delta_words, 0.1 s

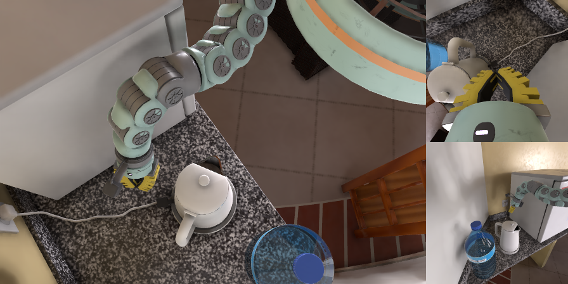R -155 765 135, -8 93 -36, -98 -1 20, 0. Camera 1034, 0 96 28, 100 0 0

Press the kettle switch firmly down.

R down 25
